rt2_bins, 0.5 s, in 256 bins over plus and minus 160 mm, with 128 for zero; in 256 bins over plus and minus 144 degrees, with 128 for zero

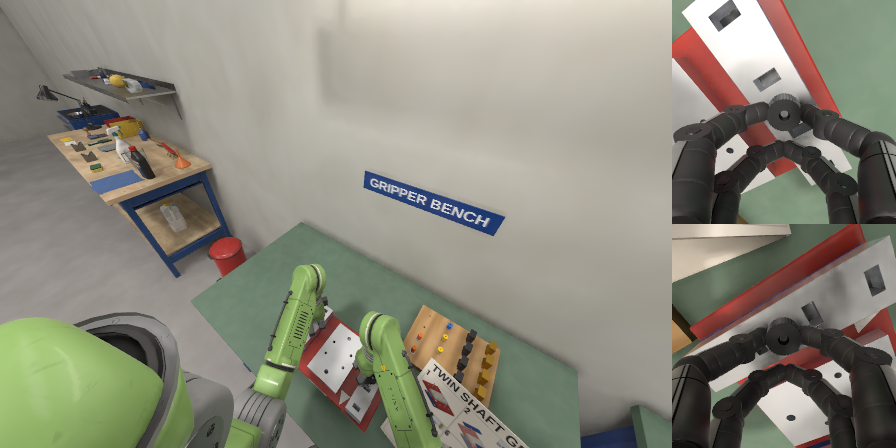R 363 11 139, 0 0 -100, -68 74 0, 21, tips 18 -18 146, 18 18 146, -18 5 146, -18 -4 146. L 440 222 140, 0 0 -100, 78 62 0, 20, tips 18 18 145, 18 -18 145, -18 -4 145, -18 5 145. Base. Camera 114 29 899, 72 25 -64, 33 -94 0

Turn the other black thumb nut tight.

0 131 123 128 128 128 106 243 128 128 128 128 128 128 128 128 128 128 128 128 122 125 128 128 128 105 243 128 128 128 128 128 128 128 128 128 128 128 128 128 128 128
